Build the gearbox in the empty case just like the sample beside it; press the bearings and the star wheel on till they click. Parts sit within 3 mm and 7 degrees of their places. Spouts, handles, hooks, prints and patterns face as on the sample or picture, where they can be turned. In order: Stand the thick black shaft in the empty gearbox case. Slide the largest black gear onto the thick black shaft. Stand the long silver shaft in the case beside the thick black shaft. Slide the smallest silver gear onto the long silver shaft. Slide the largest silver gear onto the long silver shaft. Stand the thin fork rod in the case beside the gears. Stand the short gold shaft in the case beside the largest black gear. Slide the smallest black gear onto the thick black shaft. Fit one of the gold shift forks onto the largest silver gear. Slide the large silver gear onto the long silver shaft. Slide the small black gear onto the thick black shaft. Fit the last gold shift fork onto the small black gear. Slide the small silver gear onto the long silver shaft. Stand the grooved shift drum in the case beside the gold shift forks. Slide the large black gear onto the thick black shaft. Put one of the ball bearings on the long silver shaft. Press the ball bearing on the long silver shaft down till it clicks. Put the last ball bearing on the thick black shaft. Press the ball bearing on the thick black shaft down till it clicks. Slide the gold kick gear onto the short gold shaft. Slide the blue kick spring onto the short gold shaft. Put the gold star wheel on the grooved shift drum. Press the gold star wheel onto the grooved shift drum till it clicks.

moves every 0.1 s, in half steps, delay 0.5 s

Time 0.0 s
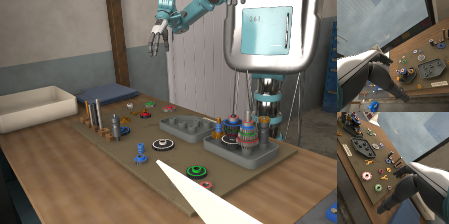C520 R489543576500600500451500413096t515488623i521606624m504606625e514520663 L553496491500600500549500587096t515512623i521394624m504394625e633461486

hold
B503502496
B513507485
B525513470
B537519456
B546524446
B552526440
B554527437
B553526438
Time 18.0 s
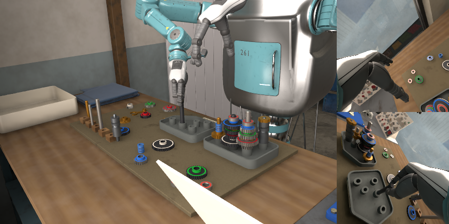C520 R506573485500600497475497403002t515534624i516557625m506544563e479497569 L525525420500600500579500562096t515512623i521394624m504394625e610496409

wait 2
Rt501509497i501492497m500501499
R500498500t500502499i500498499m500500499
Rt500499500i500501500m500499500
Rt500499500i500501500m500499501
Rt500498500i500502500
Rt500498500
Rt500493500i499508500m500500502
Rt500495500i499507500m500500505
Rt500497500m500500504
Rm500500507
hold
Rm500500505 Li501500500
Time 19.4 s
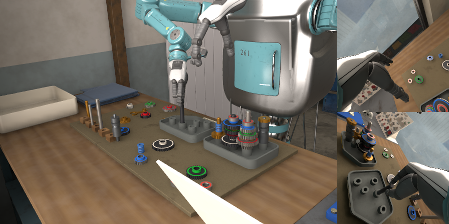C520 R506573485500600497475497403006t515531624i516560626m506544564e479496569 L525525420500600500579500562096t515512623i521394624m504394625e610496409

Li502500500m501500500
Lm502500500
Li502500500
hold
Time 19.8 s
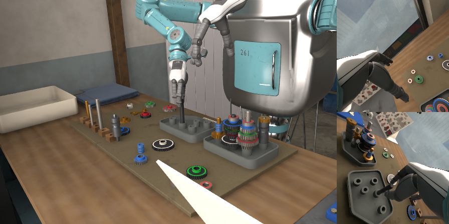C520 R506573485500600497475497403014t515526624i515567626m507544569e479496569 L525525420500600500579500562096t515512623i521394624m504394625e610496409

hold
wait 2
R502484501 L489518512500498500500t500495501i500508501m500506500
R500466503 L477538525500496500500t500491501m500510500
R491444509 L464560540500494500500i500507501m500505500
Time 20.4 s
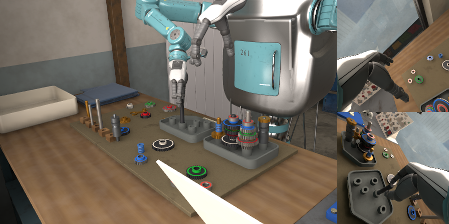C520 R506573485500600497475497403014t515526624i515567626m507543574e479496569 L525525420500600500579500562096t515512623i524395624m506394625e610496409

R482430519500502500500 L454572548500492500500t500495500m500505500
R463430542500506500500 L449580554500492500500t500494501i500504500
R446440565503510500500e512476597 L448582556500490500500t500499500i500501500
R433454580503512500500 L448584556500490500500e432530530
R430466585503510500500 L448584556500492500500
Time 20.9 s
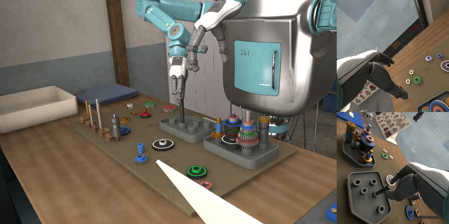C520 R506568485500600497475497403014t515526624i515567626m507543574e479494570 L521530424500600500577500563089t515505624i524402625m506401625e607498410

R428470584502510501500 L449582554499492502500
R428470584502512501500 L451582556499492502500
R427472585503512500500 L449582554500492500500
R427472585503512500500 L449584554500492500500
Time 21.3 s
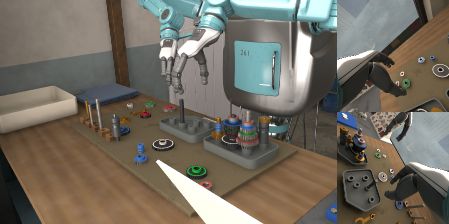C520 R495554498500600498469498405014t515526624i515567626m507543574e482486589 L510549436501600500572499569082t515501624i524405626m506404625e591505415

R428470584502512501500 L452588550500492500500e449544557
R428470584502512501500 L459588544499492502500e457544557
R431472579503510500500 L471580531499494502500e469542547
R438476573503510500500 L483570520e484538533
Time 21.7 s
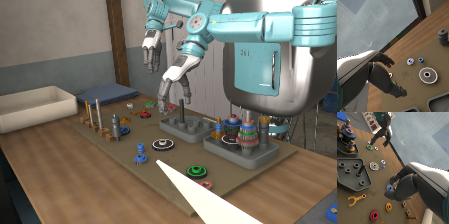C520 R482548513500600498463498407014t515526624i515567626m507543574e486489606 L500564446500600500569500573083t515502624i524404626m506404625e580512422

R452480557502508501500 L491550509e493526517
R467486540502506501500 L498530503
R480494520 L500512500
hold
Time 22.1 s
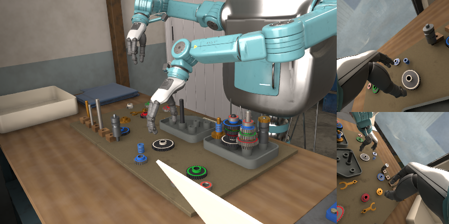C520 R467542531500600499455499411014t515526624i515567626m507543574e494498622 L491582456501600500565500576083t515502624i524404626m506404625e569521434

R500498500
hold
R500500500 L500502500
hold
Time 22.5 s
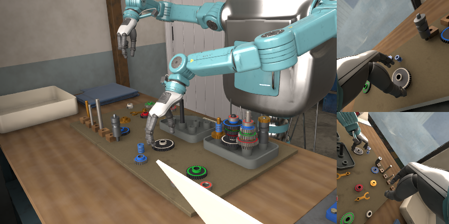C520 R458539541500600500451500413014t515526624i515567626m507543574e498504628 L489591458500600500564500577083t515502624i524404626m506404625e567527439

L500500500
R500500500
hold
L500502500
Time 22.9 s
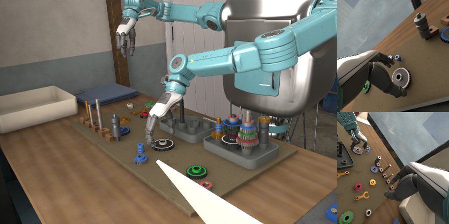C520 R458538542500600500451500413014t515526624i515567626m507543574e498504628 L489591458500600500564500577083t515502624i524404626m506404625e567527439

L500508500502498501500
L500512500
L500512500
L500512500
L500512500
L500512500
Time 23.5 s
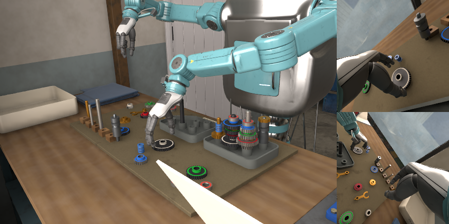C520 R458538542500600500451500413014t515526624i515567626m507543574e498504628 L489591458500600500564500577083t515502624i524404626m506404625e567528439

L500512500
L502512501
L502512501
L500512500
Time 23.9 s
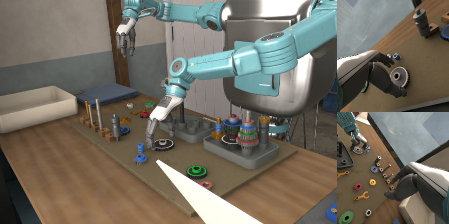C520 R458538542500600500451500413014t515526624i515567626m507543574e498504628 L489594458500600500563500577083t515502624i524404626m506404625e567529439

L500514500
L500500500m501499501
Lm501499501
hold
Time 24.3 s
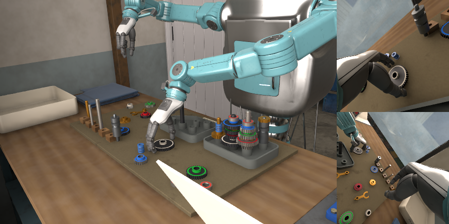C520 R458538542500600500451500413014t515526624i515567626m507543574e498504628 L490597458500600500563500577083t515502624i524404626m506404625e567531440

Lm501499500
hold
hold
Lt500494500i500504500m500505500
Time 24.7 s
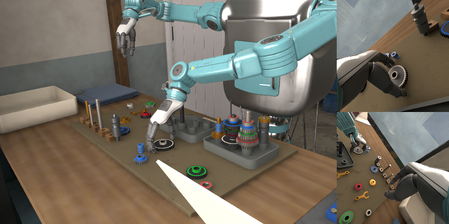C520 R458539542500600500451500413014t515526624i515567626m507543574e498504628 L489597458499600500563500577083t515502624i524404626m506404625e567531440

L499502502
L499502502501502498500t500494500
Lt500494500i500504500m500505500
Lt500494500m500505500
Lt500495500i500504500m500505500
Lt500501500i500504500m500505500
Li500504500m500505500
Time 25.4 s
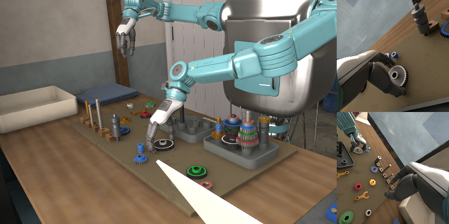C520 R458538542500600500451500413014t515526624i515567626m507543574e498504628 L489597458500600500563500577075t515497624i524408626m506406625e567531440

Li500504500m500505500
Li500499500m500505500
Lm500505500
Lm500505500
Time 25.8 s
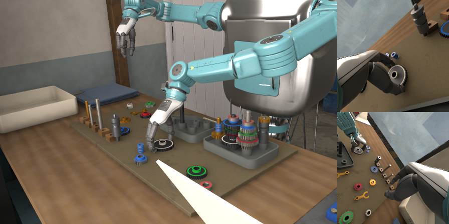C520 R458538542500600500451500413014t515526624i515567626m507543574e498504628 L489597458500600500564500577068t516492624i524411626m506408625e567531440

Lm500505500
hold
Lm500505500
hold
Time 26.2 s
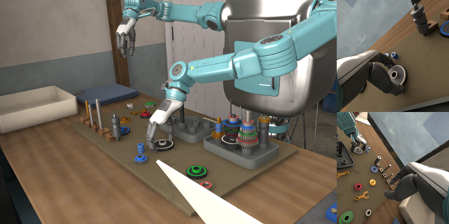C520 R458538542500600500451500413014t515526624i515567626m507543574e498504628 L489597458500600500564500577067t515495624i524413626m506412625e567531440

Lm500505500
hold
Lt500497500m500501500
L500500500t500492500i500503500m500503500
Lt500487500i500505500m500505499
Lt500486500i499506500m500507499
Lt500486500i499506500m500510499
Lt500487499
Li500506500
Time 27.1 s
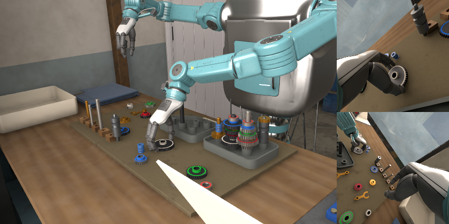C520 R458538542500600500451500413014t515526624i515567626m507543574e498504628 L489597458500600500564500577066t515494624i524412626m506415625e567531440

hold
L500498500
L502486501
L502470501
L502444504
L506422509500504500500
L514408522500508500500e501450481
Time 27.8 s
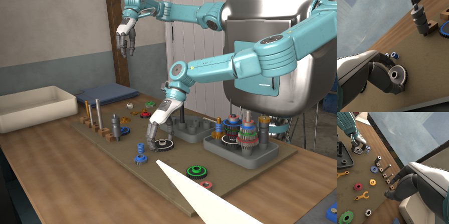C520 R458538542500600500451500413014t515526624i515567626m507543574e498504628 L489596458500600500564499577061t516491624i524415626m506415625e567531440

L522406538500514500500e503446482
L533412553500520500500e503452485
L541422563501524498500e503460490
L545434571501526498500e502466494
